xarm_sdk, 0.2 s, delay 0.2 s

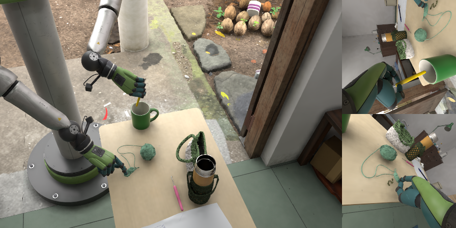R 457 79 7, 18 -4 -98, 65 76 9, 0, tips 33 78 94, 29 110 122, 6 40 64, -10 38 59, -22 37 55. L 277 307 186, -7 82 -57, -100 -8 1, 0, tips 18 -35 106, 19 -55 108, 6 -44 64, -10 -42 57, -22 -41 52. Camera 1083 -15 1002, -59 33 -74, 45 89 4
right.set_servo_cartesian([457.1, 79.4, 7.4, 174.7, 9.4, 138.6])
right.set_gripper_position(0)
right.move_thumb(33.0, 78.3, 94.4)
right.move_index(29.0, 109.6, 121.7)
right.move_middle(5.6, 40.2, 63.7)
right.move_ring(-9.9, 37.8, 58.7)
right.move_little(-22.0, 37.2, 55.1)
left.set_servo_cartesian([276.5, 306.8, 186.2, 179.4, 55.3, -85.8])
left.set_gripper_position(0)
left.move_thumb(17.9, -35.1, 105.6)
left.move_index(18.7, -55.3, 107.7)
left.move_middle(6.3, -44.4, 64.0)
left.move_ring(-10.4, -42.5, 57.2)
left.move_little(-21.5, -41.5, 52.3)

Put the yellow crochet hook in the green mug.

right.set_servo_cartesian([456.6, 78.5, 5.0, 175.3, 9.5, 138.7])
right.move_thumb(32.7, 78.4, 95.0)
right.move_index(29.5, 107.4, 121.8)
right.move_middle(5.6, 40.2, 63.6)
right.move_ring(-9.9, 37.9, 58.6)
right.move_little(-21.7, 37.3, 55.2)
left.set_servo_cartesian([279.5, 306.8, 151.3, 179.7, 57.4, -85.5])
left.move_thumb(18.5, -38.8, 103.9)
left.move_index(19.6, -52.2, 105.8)
left.move_middle(6.3, -44.0, 64.3)
left.move_ring(-10.6, -42.7, 56.9)
left.move_little(-21.0, -41.4, 52.4)
